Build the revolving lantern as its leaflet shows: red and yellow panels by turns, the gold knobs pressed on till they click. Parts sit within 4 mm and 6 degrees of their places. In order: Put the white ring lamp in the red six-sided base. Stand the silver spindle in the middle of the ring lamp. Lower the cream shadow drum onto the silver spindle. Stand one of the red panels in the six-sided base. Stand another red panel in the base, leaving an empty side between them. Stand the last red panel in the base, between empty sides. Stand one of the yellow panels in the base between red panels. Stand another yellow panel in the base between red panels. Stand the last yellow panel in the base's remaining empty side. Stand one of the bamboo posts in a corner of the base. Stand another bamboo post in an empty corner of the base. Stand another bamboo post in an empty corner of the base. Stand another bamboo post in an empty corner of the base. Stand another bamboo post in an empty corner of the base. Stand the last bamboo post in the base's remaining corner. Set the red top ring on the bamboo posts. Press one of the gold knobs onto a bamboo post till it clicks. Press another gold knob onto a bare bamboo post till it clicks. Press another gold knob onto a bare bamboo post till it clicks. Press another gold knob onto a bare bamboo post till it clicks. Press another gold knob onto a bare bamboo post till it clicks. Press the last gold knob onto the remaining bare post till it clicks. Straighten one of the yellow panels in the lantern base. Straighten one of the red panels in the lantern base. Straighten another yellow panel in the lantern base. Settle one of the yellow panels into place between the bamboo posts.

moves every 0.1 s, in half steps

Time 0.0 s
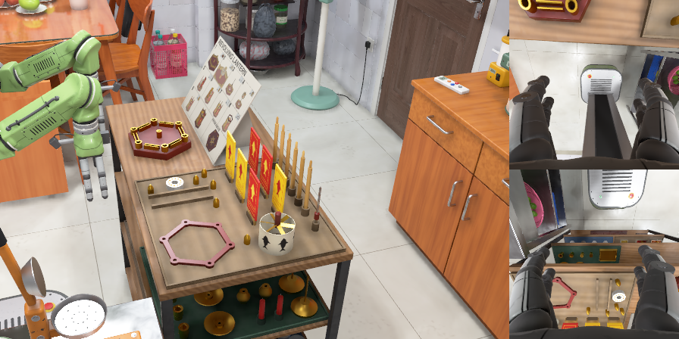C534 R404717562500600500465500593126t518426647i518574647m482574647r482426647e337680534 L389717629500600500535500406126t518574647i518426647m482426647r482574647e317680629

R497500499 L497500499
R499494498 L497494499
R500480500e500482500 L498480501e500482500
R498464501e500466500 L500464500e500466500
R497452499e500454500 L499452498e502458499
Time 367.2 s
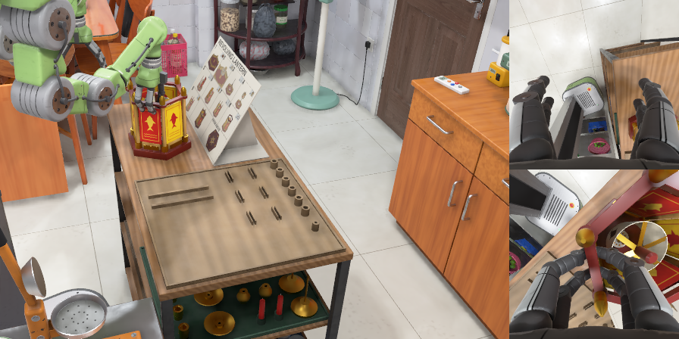C534 R428710649490599504534500594000t518490647i518507646m482511647r482495646e404664577 L358711725500600500599500512126t518574647i518426647m482426647r482574647e341669653

Rt500503499i500498499m500495498r500502499
Rt500499500i500501500m500501500r500499500
Rt500499500i500501500m500501500r500499500
Rt500498500i500502500m500501500r500498500
Rt500498500i500502500m500502500r500498500
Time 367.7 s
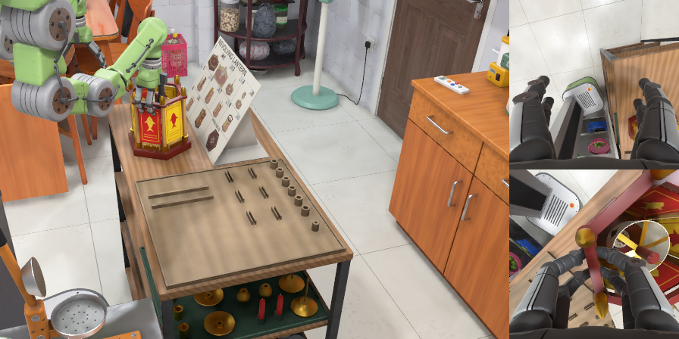C534 R428710649490599504535500594005t518487647i518508646m482514648r482493646e404664577 L358711725500600500599500512126t518574647i518426647m482426647r482574647e341669653

Rt500495499i500506500m500505499r500493500
Rt500491499i500511501m500509499r500487500
Rt500493499m500507499
Rt500496500i500507501m500504500
Ri500504500m500501500
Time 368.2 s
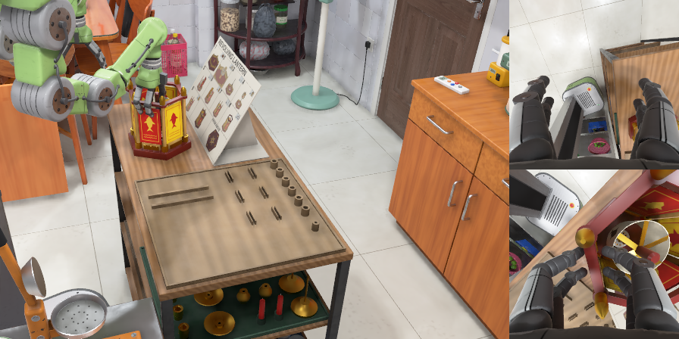C534 R428710649490599504535500594024t518479646i518519647m482521647r482481646e404664577 L358711725500600500599500512126t518574647i518426647m482426647r482574647e341669653

Rr500498500
hold
hold
hold
R499496498500490500500t500496500i500504500m500504500r500496500
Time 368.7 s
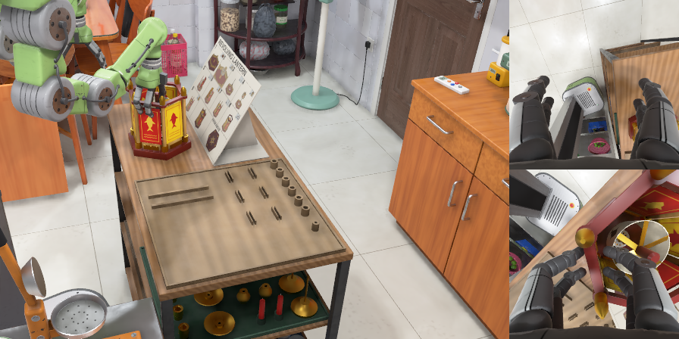C534 R428710649490599503534500594027t518479647i518521647m482521647r482479646e404664577 L358711725500600500599500512126t518574647i518426647m482426647r482574647e341669653

R499494498500480500500
R501494497500476500500
R501490497500478500500
R499476498e501480502
R498464497500496500500e501474502
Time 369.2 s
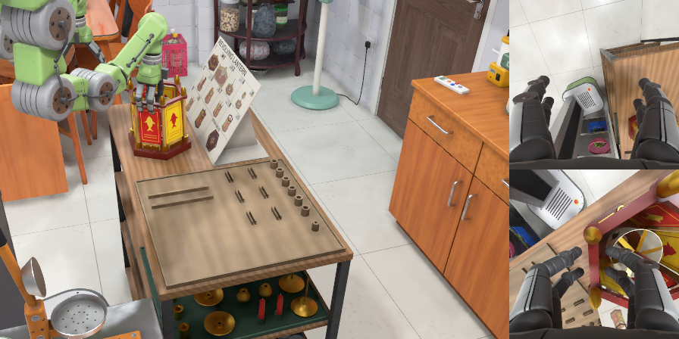C534 R428706649490599502519500598034t518475647i518525647m482525647r482475646e405661578 L358711725500600499599500512126t518574647i518426647m482426647r482574647e341669653

R498452497
R501444502
R504444521498506501500
R509450544497508502500
R514462571497508502500
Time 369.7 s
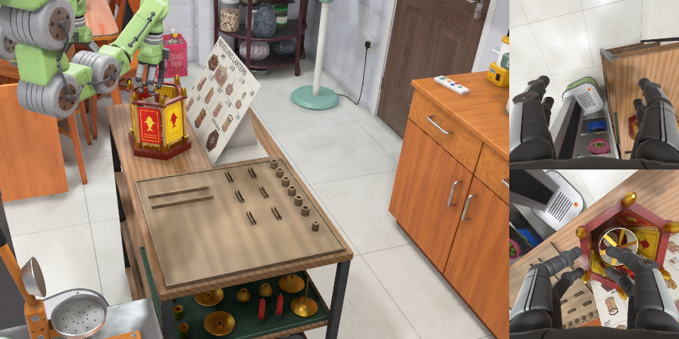C534 R429693656489599501522502598034t518475647i518525647m482525647r482475646e407652585 L358711725500600500599500512126t518574647i518426647m482426647r482574647e341669653

R517476588498506501500
R518490597502502499500
R518502597505496497500
R515516588508492497500
R513528574508492497500
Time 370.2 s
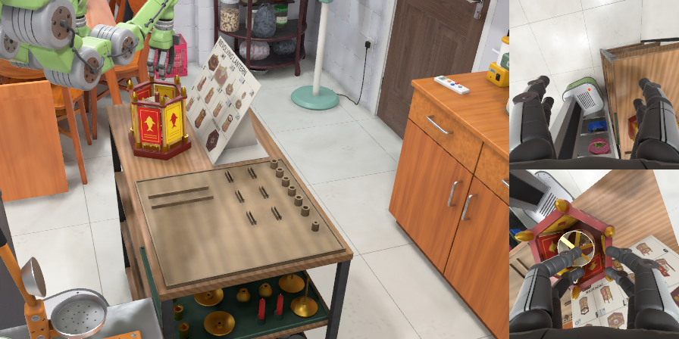C534 R434694682489599500520502598035t518475647i518525647m482525647r482475646e413643608 L358711726500600500599500512126t518574647i518426647m482426647r482574647e341669653

R511538547506494499500
R506544525
R503548508
R500548500
R501546497
